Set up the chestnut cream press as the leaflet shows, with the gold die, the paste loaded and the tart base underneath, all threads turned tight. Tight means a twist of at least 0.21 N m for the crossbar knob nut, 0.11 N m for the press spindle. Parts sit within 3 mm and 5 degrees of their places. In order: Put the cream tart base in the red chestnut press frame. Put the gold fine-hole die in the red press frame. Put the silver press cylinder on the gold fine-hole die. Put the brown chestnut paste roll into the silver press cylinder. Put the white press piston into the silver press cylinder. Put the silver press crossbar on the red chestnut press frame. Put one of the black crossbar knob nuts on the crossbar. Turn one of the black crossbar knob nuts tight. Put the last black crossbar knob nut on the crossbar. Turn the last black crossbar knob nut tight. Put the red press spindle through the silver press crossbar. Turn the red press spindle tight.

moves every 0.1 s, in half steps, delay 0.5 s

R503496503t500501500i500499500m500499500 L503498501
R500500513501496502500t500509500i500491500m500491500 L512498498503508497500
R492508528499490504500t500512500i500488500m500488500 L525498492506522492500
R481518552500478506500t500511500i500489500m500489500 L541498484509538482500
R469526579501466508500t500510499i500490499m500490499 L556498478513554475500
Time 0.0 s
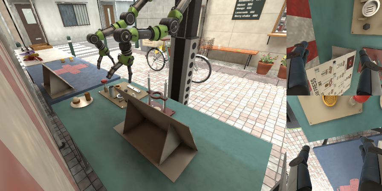C531 R420591536500600500419500441126t500425646i512574647m488574647e470505575 L465579435461588472571548552126t500575645i512426647m488426647e544517494

R460532603501456510500t500511500i500489500m500489500 L565496474513562468500
R455532620503452510500t500511500i500489500m500489500 L571498473512568467500
R457526632505450509500t500512500i500488500m500488500 L574498474509570463500
R461520639507452508500t500511500i500489500m500489500 L574498474505570463500
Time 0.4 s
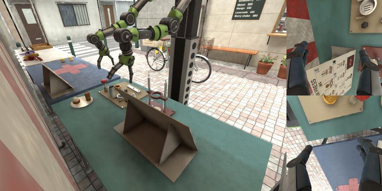C531 R419592538499600500421499438112t500435646i512564647m488564647e471506576 L467579435462589476575545548126t500575645i512426647m488426647e544516493

R467512643508452510500t500511500i500489500m500489500 L572498476502568461500
R472506646508454510500t500504500i500497500m500497500 L570496477498568463500
R476498647508458510500t500514498i500489499m500489499 L563498480496560468500
R481492647508460510500t500503500i500498500m500498500 L551498483496548474500
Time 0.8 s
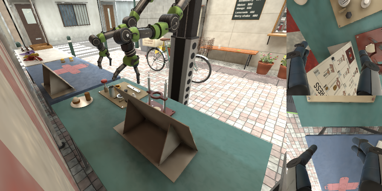C531 R412597553495600500437496422087t500447646i512551647m488551647e474513584 L476580431471596493593529522126t500575645i512426647m488426647e542512487

R485488648508462510500t500513498i500489499m500489499 L537498490496532482500
R489484647508462510500t500496500i500502500m500502500
R491482648508464510500t500496500i500502500m500502500
R493478647506464511500
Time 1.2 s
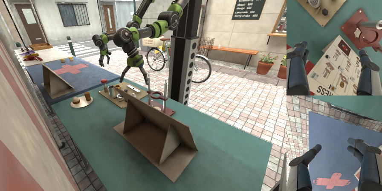C531 R406599576490599500459496409066t500458646i512541647m488541647e480523595 L487580427490599501599510486126t500575645i512426647m488426647e541508484

R495476647505464509500
R495476647503466510500
R497476646503466510500
R497476644501466510500
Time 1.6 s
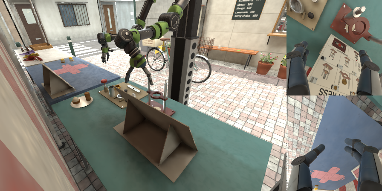C531 R403598598485599501480498402052t500465645i512535646m488535646e489531606 L493580425500600501595501469126t500575645i512426647m488426647e542510486

R497478633501468510500
R496480617501472510500
R497484594501478508500
R500488570502484506500
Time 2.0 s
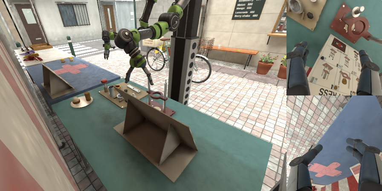C531 R401594621480598499499499400060t500461645i512538646m488538646e497535615 L493580425500600500595500468126t500575645i512426647m488426647e542510486

R500492544501490504500
R502494525
hold
hold
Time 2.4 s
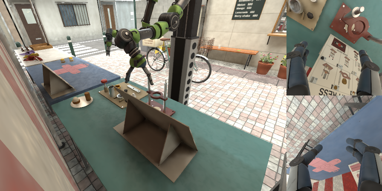C531 R400591642476597495516499401060t500461645i512538646m488538646e503537621 L493580425500600500595500468126t500575645i512426647m488426647e542510486

hold
hold
hold
hold
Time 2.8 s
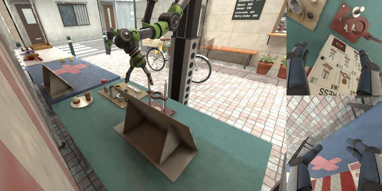C531 R400590649475597494522500402060t500461645i512538646m488538646e504538624 L493580425500600500595500468126t500575645i512426647m488426647e542510486

L507498502
R504498501
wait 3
R502498499 L503498501
B500500503
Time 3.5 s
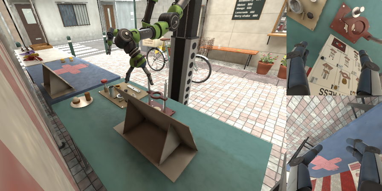C531 R400590649475597494522500402060t500461645i512538646m488538646e504538624 L493580425500600500595500468126t500575645i512426647m488426647e542510486

B500501512
B501502523
B502503535
B502504546
B502505555
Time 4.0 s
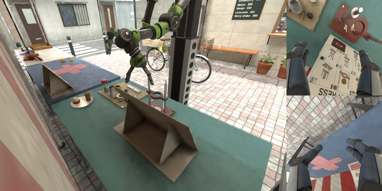C531 R400590649475597494522500402060t500461645i512538646m488538646e504538624 L494580425500600500595500468126t500575645i512426647m488426647e542511486

R504496499 B502506563
B503506570
B503507575
B503507578
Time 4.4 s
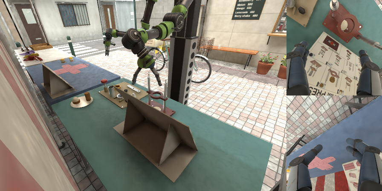C531 R396590634475597492530500404060t500461645i512538646m488538646e502538618 L507579418500600500597500476126t500575645i512426647m488426647e549510483

B502507579
B503507579
B503507577
B503506572
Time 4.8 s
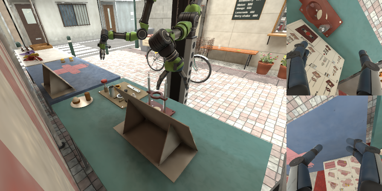C531 R391590595477597488547500412060t500461645i512538646m488538646e499538601 L542580404500600500600500495126t500575645i512426647m488426647e569511477

B502505566
B502505558
B502505549
B502504539
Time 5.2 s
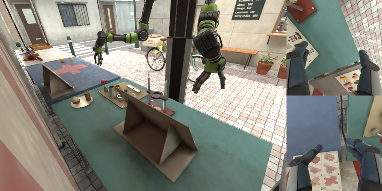C531 R396590548481597483567500425060t500461645i512538646m488538646e499538579 L586580398500600500598500519126t500575645i512426647m488426647e596511475

B501502529
B500501517
B502499506
B508495500
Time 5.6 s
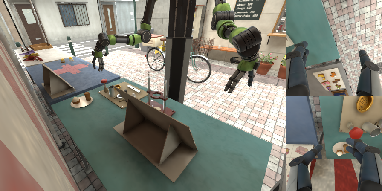C531 R407590512484597480579500439060t500461645i512538646m488538646e503538561 L623580400500600500593500537126t500575645i512426647m488426647e619511478

B517487499
B528479500
B537473500
B543469500
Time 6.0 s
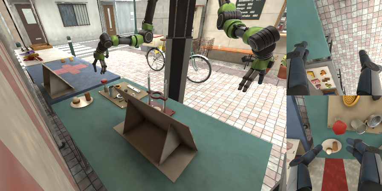C531 R414590499486597479584500445060t500461645i512538646m488538646e506538553 L637580403499600500590500544126t500575645i512426647m488426647e629511481

B547466500
B548465500
B546466500
B543468500
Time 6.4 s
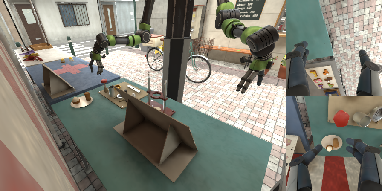C531 R407589492485596478584500445060t500461645i512538646m488538646e499538547 L630579396499600500590501543126t500575645i512426647m488426647e623510474

B537473500
B529479500
B520486500
B510493500
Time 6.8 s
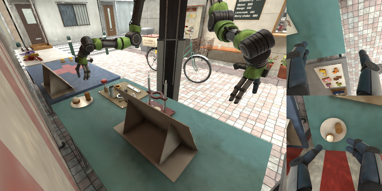C531 R388590473486597479584500445060t500461645i512538646m488538646e482538530 L611580377500600501590500543126t500575645i512426647m488426647e606510458

hold
hold
hold
hold
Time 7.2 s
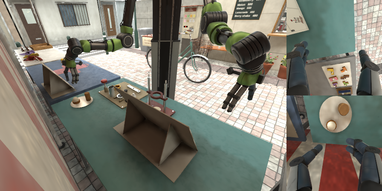C531 R374591461486597479584500445060t500461645i512538646m488538646e469538517 L597580365500600500590500543126t500575645i512426647m488426647e591511445

hold
hold
hold
hold
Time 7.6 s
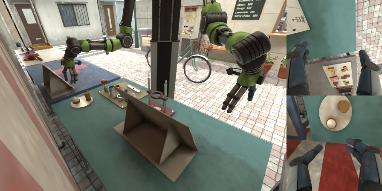C531 R374589461486597478584500445060t500461645i512538646m488538646e467538515 L598579365500600500590500544126t500575645i512426647m488426647e589511443

hold
hold
hold
hold
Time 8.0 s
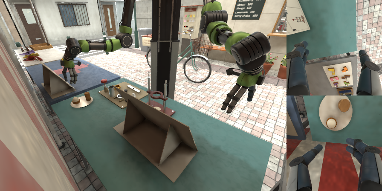C531 R374590460486597478584500445060t500461645i512538646m488538646e466538514 L597580364500600500590500543126t500575645i512426647m488426647e589510442

hold
R499516503
R498538507
R495570510
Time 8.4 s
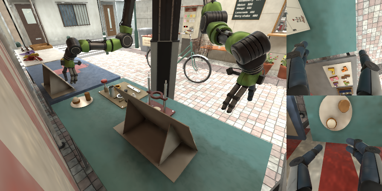C531 R374590460486597478584500445060t500461645i512538646m488538646e466538515 L597579365500600500590500543126t500575645i512426647m488426647e589511442

R491594511
R489606510500502500500
R490602509
R496582506
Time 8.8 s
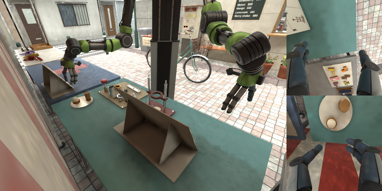C531 R374591460486597478584500445060t500461645i512538646m488538646e466538514 L597580364500600500590500543126t500575645i512426647m488426647e589510442

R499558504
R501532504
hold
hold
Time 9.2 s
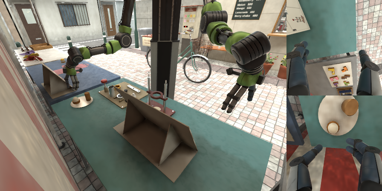C531 R372605462486597479583500445060t500461645i512538646m488538646e465537514 L597580364500600500590500543126t500575645i512426647m488426647e589511442

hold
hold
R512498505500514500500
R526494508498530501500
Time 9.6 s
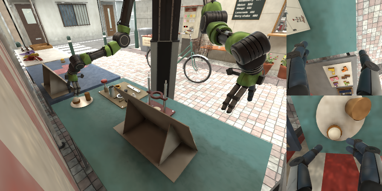C531 R371615462486597479583500445060t500461645i512538646m488538646e462536512 L597580364500600500590500543126t500575645i512426647m488426647e589511442

R542490512498546501500
R549488514500554500500
R540496512501546502500
R526506508501534502500
hold
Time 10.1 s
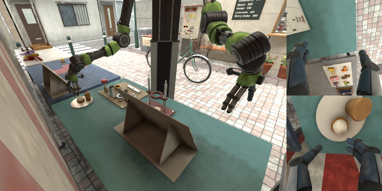C531 R372615462486597479582500443060t500461645i512538646m488538646e462536512 L597580364500600500590500543126t500575645i512426647m488426647e589511442

R506506504
R503502503
hold
hold
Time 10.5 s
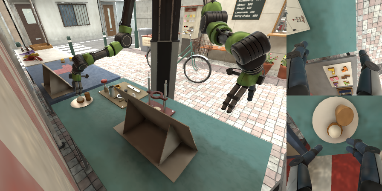C531 R378614464480596482566500425060t500461645i512538646m488538646e466537513 L597580364500600500590500543126t500575645i512426647m488426647e589511442

hold
R503514501499500498500
R502530499
R500542500
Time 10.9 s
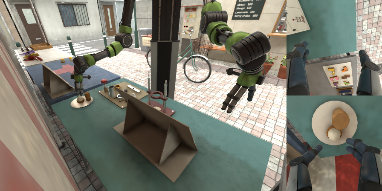C531 R379615464478596484559500420060t500461645i512538646m488538646e466537512 L597580364500600500590500543126t500575645i512426647m488426647e589511442

R500548500501500497500
R501548502
R503548503
R503544501
R503538501
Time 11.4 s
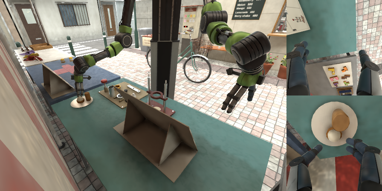C531 R380617464479596484559500420060t500461645i512538646m488538646e465537512 L597580364500600500590500543126t500575645i512426647m488426647e589511442

R503526501
hold
hold
hold
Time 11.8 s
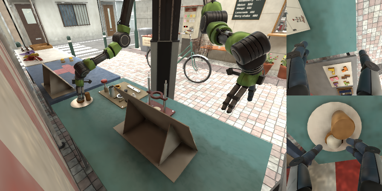C531 R379625464480597485559500420060t500461645i512538646m488538646e462536509 L597580364500600500590500543126t500575645i512426647m488426647e589511442

hold
Rt500504500i500496500m500496500
Rt500505500i500495500m500495500
Ri500495500m500495500
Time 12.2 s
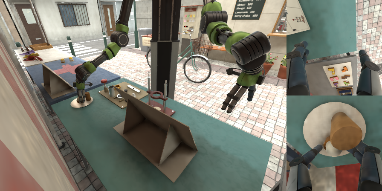C531 R379630464480597485559500420060t500461645i512538646m488538646e460534507 L597580364500600500590500543126t500575645i512426647m488426647e589511442

Rt500505500i500495500m500495500
R501498502t500505500i500495500m500495500
Ri500495500m500495500
Rt500500501i500499500m500499500
Rt500502500i500499500m500499500
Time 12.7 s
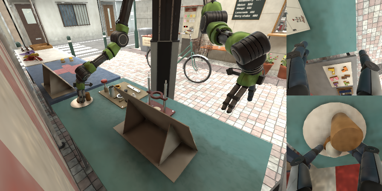C531 R379630464480597485559500420054t500464645i512535647m488535647e459534507 L597580364500600500590500543126t500575645i512426647m488426647e589511442

hold
Rt500503499m500498499
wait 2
R503490501
R503480501
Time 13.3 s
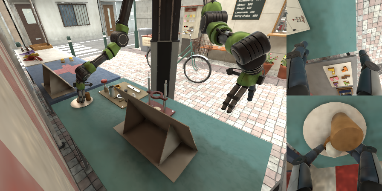C531 R379631464480597485559500420047t500467645i512531647m488532647e459534507 L597580364500600500590500543126t500575645i512426647m488426647e589511442

R503464503
R503448503501502502500
R508420504
R516394505501504502500
R533376510
R552368517502500499500
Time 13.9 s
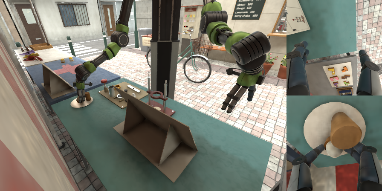C531 R379629464480597485559500419047t500467645i512531647m488532646e460535507 L597580364500600500590500543126t500575645i512426647m488426647e589511442

R577378523502494499500
R600396528500490500500
R622424534500486500500
R638448535500482500500
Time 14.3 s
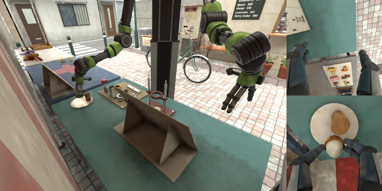C531 R381617465479597486558501419047t500467645i512531647m488532646e465537511 L597580364500600500590500543126t500575645i512426647m488426647e589511442

R646472534499480498500
R649490531499480498500
R650506527499480498500i500498499m500499500
R650516522497480499500
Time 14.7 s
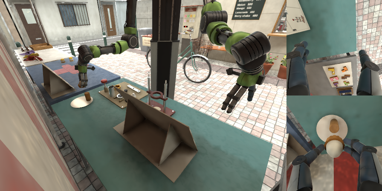C531 R392598468479597485560501420047t500467645i512531647m488532646e476540520 L597580364500600500590500543126t500575645i512426647m488426647e589511442

R651522518497478499500
R650528514497478499500
R650532508497480497500
R649536504497480497500
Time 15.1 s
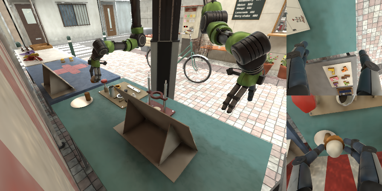C531 R415594472480597483568501427047t500467645i512531647m488532646e491541534 L597580364500600500590500543126t500575645i512426647m488426647e589510442

R649538498497480497500
R647540494499482496500
R647540488499482496500
R647540481499484496500
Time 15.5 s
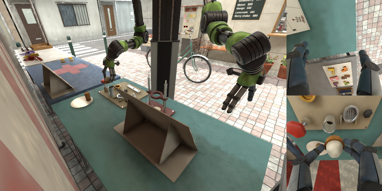C531 R438597474482596480576501435046t500467645i512531646m488532646e497538551 L597580364500600500590500543126t500575645i512426647m488426647e589510442

R646540476497484497500
R646540469497486497500
R645540461499486496500
R643538455499488496500
